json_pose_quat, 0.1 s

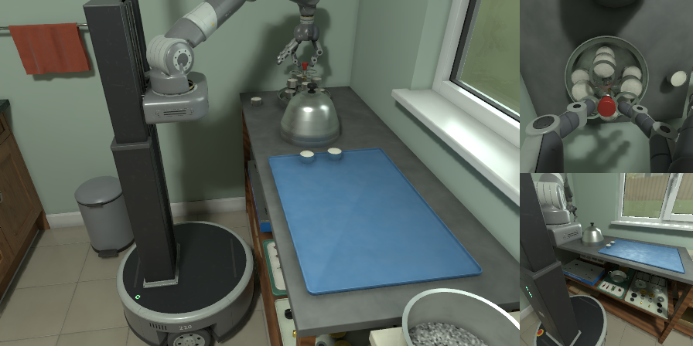R 622 472 982, 0 0 -100, -99 14 0, 36, tips 0 -31 176, 30 124 157, 0 29 178, -30 124 157. Base. Camera 178 -1257 1508, 11 84 -54, 99 -14 -2
{"arm": {"position": [0.622, 0.472, 0.982], "rotation": [0.002, -0.654, 0.756, 0.000], "gripper": 0.036, "thumb": [0.000, -0.031, 0.176], "index": [0.030, 0.124, 0.157], "middle": [0.000, 0.029, 0.178], "ring": [-0.030, 0.124, 0.157]}, "base": [0.000, 0.000, 0.000]}

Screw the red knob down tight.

{"arm": {"position": [0.622, 0.472, 0.981], "rotation": [0.002, -0.745, 0.668, 0.000], "gripper": 0.037, "thumb": [0.000, -0.030, 0.176], "middle": [0.000, 0.028, 0.178]}}
